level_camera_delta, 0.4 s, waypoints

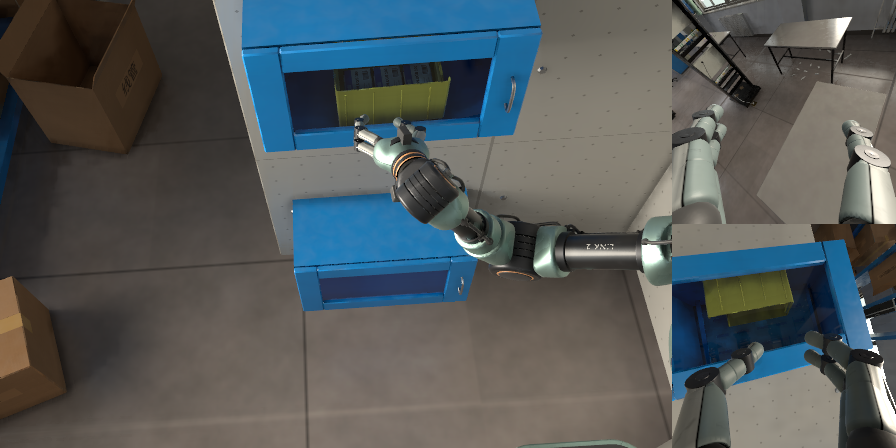R 31 971 743, -25 43 87, -97 -17 -19, 45, tips 0 -32 145, 12 31 146, -12 30 146. L 193 801 -392, -53 59 -60, -49 37 79, 126, tips 0 75 145, 12 -74 147, -12 -74 147. Camera 2386, -4 87 49, 100 5 0

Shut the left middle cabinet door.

done
